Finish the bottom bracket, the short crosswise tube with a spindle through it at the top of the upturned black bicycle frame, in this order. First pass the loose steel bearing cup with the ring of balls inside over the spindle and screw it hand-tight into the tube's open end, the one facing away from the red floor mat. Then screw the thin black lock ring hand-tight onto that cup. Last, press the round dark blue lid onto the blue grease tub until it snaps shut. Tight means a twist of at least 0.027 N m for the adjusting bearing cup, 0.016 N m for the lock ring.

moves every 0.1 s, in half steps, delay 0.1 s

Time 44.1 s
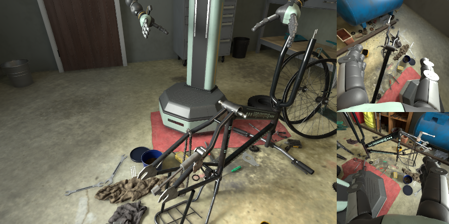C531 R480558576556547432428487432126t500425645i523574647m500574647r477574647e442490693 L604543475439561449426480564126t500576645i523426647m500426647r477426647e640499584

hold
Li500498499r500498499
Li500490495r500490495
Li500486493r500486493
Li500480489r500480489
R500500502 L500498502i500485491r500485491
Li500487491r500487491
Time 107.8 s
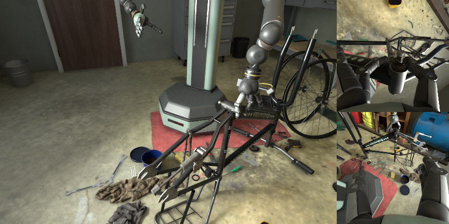C531 R471555570556547432428487432126t500425645i523574647m500574647r477574647e428509694 L575612438490598485424482437037t500537646i523397629m500482644r477399630e613511510

L510470507t500492499m500491502
L517472513t500491499
L508474506t500490498m500497500
L467478476t500489498
L441484452t500490498
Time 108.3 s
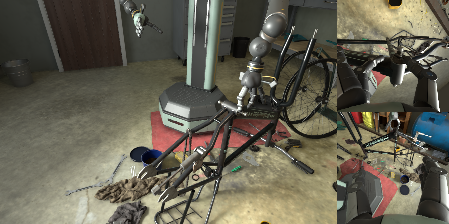C531 R472555570556547432428487432126t500425645i523574647m500574647r477574647e428509694 L576605438490598485424483437042t500532645i523397629m500472647r477399630e615508509

L458500469t500499500
L494514496t500503501
L502524502t500504501m500507500
L496530500m500508500
L490528495t500502500m500509500
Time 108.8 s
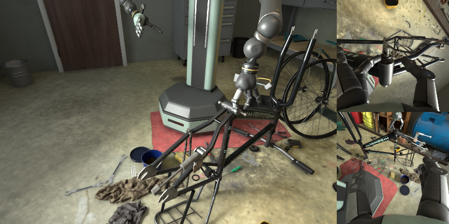C531 R472555570556547432428487432126t500425645i523574647m500574647r477574647e428509694 L570607433491599486424484437047t500529645i523397629m500464647r477399630e606509506

L498524502m500512499
L529522526m500514499
L550516541m500513498
L538498528m500504499
L512482509m500497500
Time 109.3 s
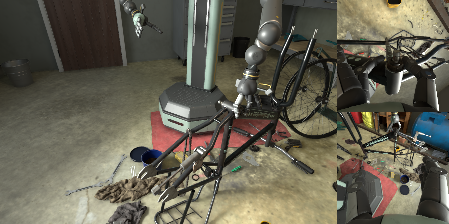C531 R471555570556547432428487432126t500425645i523574647m500574647r477574647e428509694 L575613438490598485424482437041t500535646i523397629m500476646r477399630e613511509

L506474504t500494499m500495501
L508470506t500492499
L517470513t500491499
L510474507t500490498
L469478474t500489498m500499500
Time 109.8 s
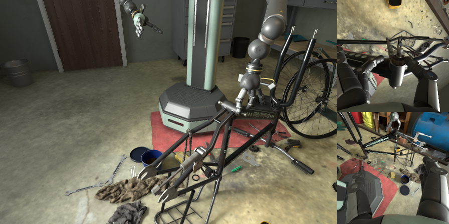C531 R471555570556547432428487432126t500425645i523574647m500574647r477574647e428509694 L577606439490598485424482437046t500536646i523397629m500472647r477399630e618508510

L441484452t500491498
L458500471t500499500
L492516498t500503501
L500524502t500504501m500506500
L494528498m500507500
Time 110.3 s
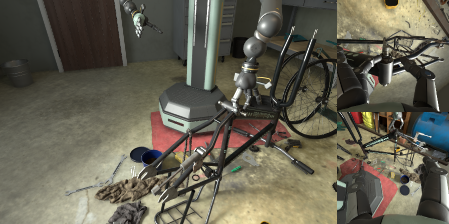C531 R471555570556547432428487432126t500425645i523574647m500574647r477574647e428509694 L570606433491598485424484437045t500528644i523397629m500466647r477399630e607508506

L488526495m500509499
L498524502m500511499
L529522526m500513498
L550514541m500513498
L536496528m500504499
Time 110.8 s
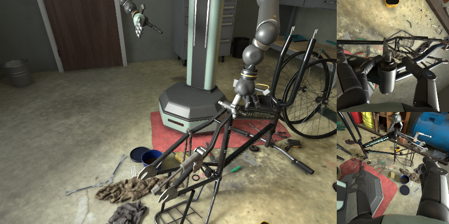C531 R471556570556547432428487432126t500425645i523574647m500574647r477574647e428509694 L571612435490598485424483437041t500530645i523397629m500471647r477399630e607511507

L512482509m500497501
L504476504t500494499m500495501e510498503
L508472506t500492499
L517472513t500491498
L510472507t500490498
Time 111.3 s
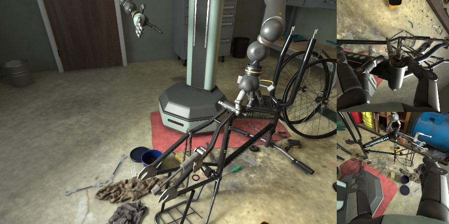C531 R471556570556547432428487432126t500425645i523574647m500574647r477574647e428509694 L576608438490598485424482437047t500537646i523397629m500472646r477399630e617509510

L469476474t500489498
L441484452t500490498
L456500469t500498500
L492516496t500503501
L500524502m500506500
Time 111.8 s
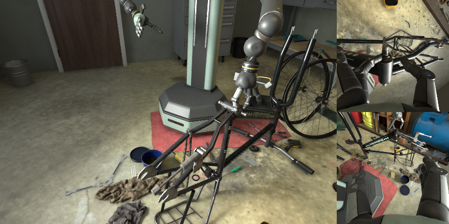C531 R471556570556547432428487432126t500425645i523574647m500574647r477574647e428509693 L570604433491598485424483437043t500527644i523397629m500466647r477399630e607508506

L496528500m500507500
L488526495m500509500
L488522493m500511499
L492512496m500513499
L496502500m500515498
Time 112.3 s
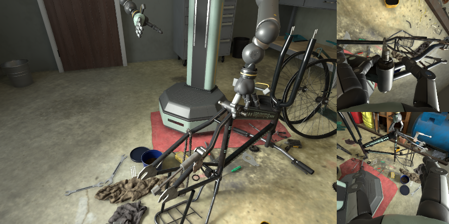C531 R471556570556547432428487432126t500425645i523574647m500574647r477574647e428509694 L569611433491599486424484437048t500530645i523397629m500464647r477399630e603510505

Lm500515498
Lm500515497
L504498504m500515497
L531506526m500515497
L548508541m500514497
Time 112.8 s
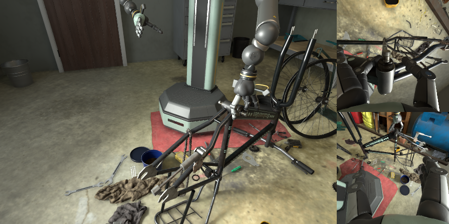C531 R471556570556547432428487432126t500425645i523574647m500574647r477574647e428509694 L570612433490598485424483437043t500530645i523397629m500469647r477399630e604511506

L534496528m500503499
L511484511m500493501
L504476504t500493499m500491502
L510472507t500492499m500492502
L517472513t500491498
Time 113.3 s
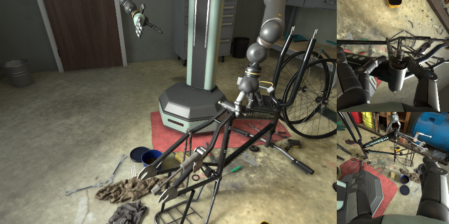C531 R471556570556547432428487432126t500425645i523574647m500574647r477574647e428509694 L575609438490598485424482437044t500536646i523397629m500474646r477399630e615509510

L510474507t500490498m500498500
L469476474t500489498
L441482452t500490498
L458500471t500499500
L492516496t500503501
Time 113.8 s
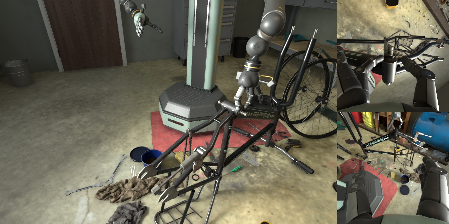C531 R471556570556547432428487432126t500425645i523574647m500574647r477574647e428509693 L570604433490598485424483437042t500527644i523397629m500467647r477399630e608508506

L502526502t500504501m500506500
L496528500m500507500
L488526497m500509500
L496524502m500511499
L527522526m500513499
